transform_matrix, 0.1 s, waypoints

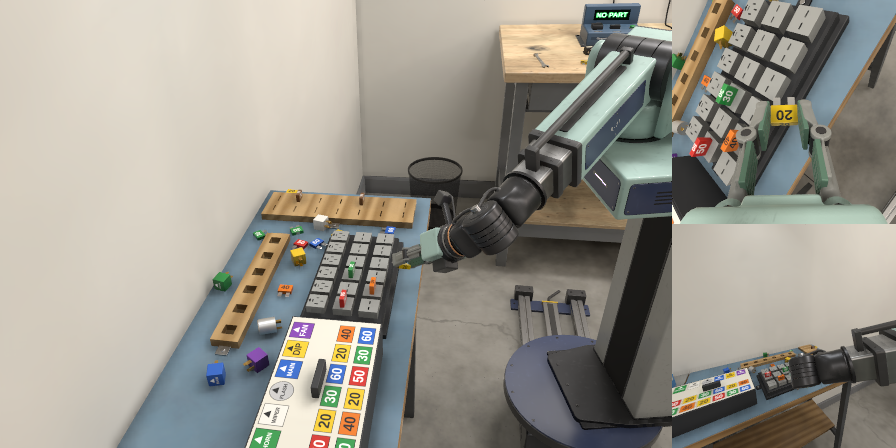R 543 197 896, 54 -54 -65, -84 -33 -43, 28. Base. Camera 674 1113 1588, 0 -84 -54, -100 3 -6
matrix: -0.022 -0.841 0.541 0.543 -0.778 -0.325 -0.538 0.197 0.628 -0.432 -0.647 0.896; gripper: 0.028
base: 0.000 0.000 0.000

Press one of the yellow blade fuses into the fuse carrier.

matrix: -0.369 -0.777 0.510 0.560 -0.886 0.127 -0.447 0.176 0.283 -0.616 -0.735 0.911; gripper: 0.000
